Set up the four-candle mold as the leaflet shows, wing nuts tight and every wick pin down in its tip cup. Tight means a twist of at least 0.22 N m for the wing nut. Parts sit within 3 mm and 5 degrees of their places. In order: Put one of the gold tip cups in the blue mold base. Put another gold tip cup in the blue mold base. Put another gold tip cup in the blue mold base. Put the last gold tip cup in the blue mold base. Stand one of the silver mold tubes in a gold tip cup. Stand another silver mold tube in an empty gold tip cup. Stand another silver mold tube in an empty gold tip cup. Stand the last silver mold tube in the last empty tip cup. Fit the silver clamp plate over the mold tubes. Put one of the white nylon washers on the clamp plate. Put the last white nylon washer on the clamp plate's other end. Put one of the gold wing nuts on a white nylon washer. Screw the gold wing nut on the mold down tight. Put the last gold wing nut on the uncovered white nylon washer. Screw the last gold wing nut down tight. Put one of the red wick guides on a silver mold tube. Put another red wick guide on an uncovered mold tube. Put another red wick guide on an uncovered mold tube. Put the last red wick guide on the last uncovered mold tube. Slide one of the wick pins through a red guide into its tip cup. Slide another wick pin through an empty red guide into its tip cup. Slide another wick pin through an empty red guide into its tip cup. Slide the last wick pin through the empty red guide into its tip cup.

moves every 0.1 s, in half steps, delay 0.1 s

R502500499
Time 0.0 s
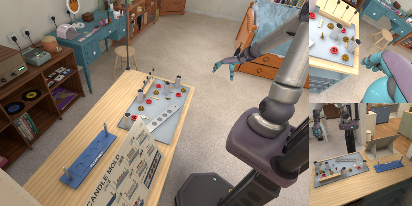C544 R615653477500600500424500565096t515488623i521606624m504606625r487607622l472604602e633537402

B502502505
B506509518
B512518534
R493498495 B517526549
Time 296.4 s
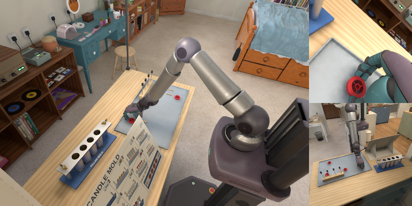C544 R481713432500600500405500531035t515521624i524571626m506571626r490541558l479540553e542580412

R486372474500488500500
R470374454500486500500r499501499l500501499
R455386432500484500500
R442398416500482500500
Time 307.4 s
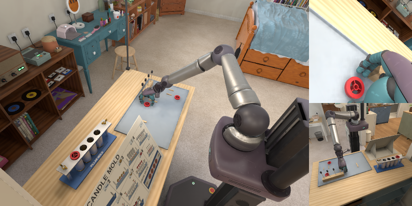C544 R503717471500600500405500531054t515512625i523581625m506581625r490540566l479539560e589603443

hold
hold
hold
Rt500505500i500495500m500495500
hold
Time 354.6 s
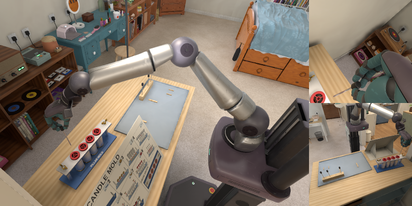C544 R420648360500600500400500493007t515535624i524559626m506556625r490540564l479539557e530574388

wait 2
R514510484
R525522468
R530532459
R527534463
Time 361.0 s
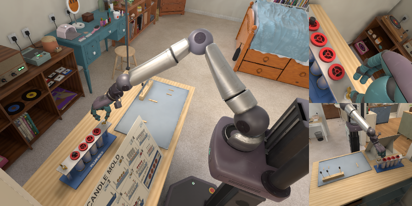C544 R450675401498600499401498488019t515530624i524564626m507565625r490540566l479539560e553578419

R568502625e593556576
R569500627500496500500
R567500627
R567500627500496498500
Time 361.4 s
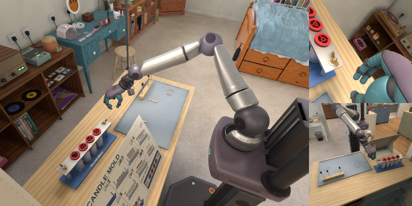C544 R461676422498600499401498486019t515530624i524564626m507565625r490540566l479539560e568586432

R568502625
R568500625502496498500
R568500625e563554527
R566500623502496500500
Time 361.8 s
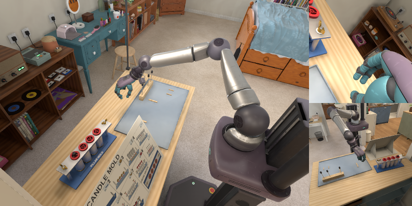C544 R472676443499600499401499484019t515530624i524564626m507565625r490540566l479539560e581595439

R566502623500496500500
R566502623500496500500
R568502625
R568502621502498500500
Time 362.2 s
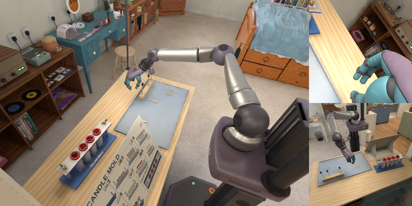C544 R482676464499600500402499482019t515530624i524564626m507565625r490540566l479539560e590604443

R560500608502496500500e503544508
R551498591
R533500558500498498500
R518500527
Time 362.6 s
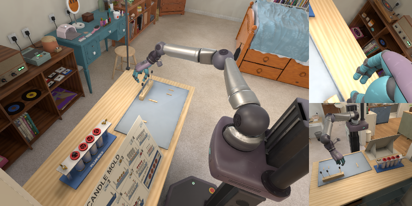C544 R492677483499600500402499480019t515530624i524564626m507565625r490540566l479539560e592610444

hold
hold
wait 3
R499496496
hold
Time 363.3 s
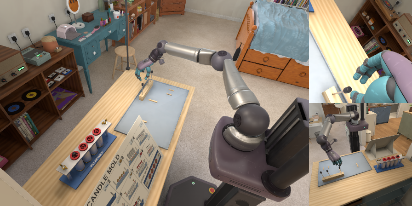C544 R495677487500600500402500480019t515530624i524564626m507565625r490540566l479539560e591612444

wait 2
R500522498
R500544500
R500562500
R500560500
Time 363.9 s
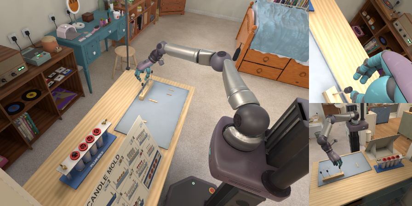C544 R494680487500600500402500480019t515530624i524564626m507565625r490540566l479539560e590613444

R500540500
R502520498
hold
hold
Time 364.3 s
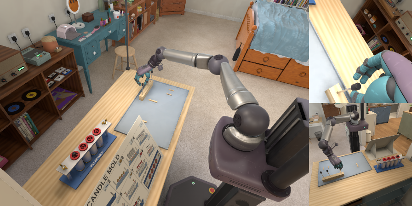C544 R494688488500600500402500480019t515530624i524564626m507565625r490540566l479539560e589618444

hold
Rt500504500i500494499m500496500
hold
Ri500494500m500496500
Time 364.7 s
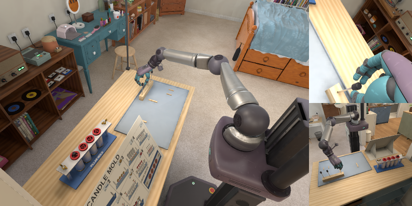C544 R494688488500600500402500480015t515531624i524561625m507563625r490540566l479539560e589618444

Rt499503500i500496500m500496500
Rt499503500i499496500m500496500
Rt500503500i499495500m500496500
Rt500501500i499499500m499500500
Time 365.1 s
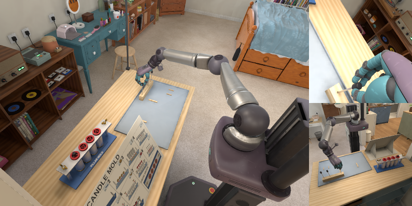C544 R494688488500600500402500480008t515534624i524556626m507558625r490540566l479539560e589618444

Rt500502499m500500499r500500499l500500499
Rr500500498l500500498
hold
Rm500499500l500500498
Rr500501499
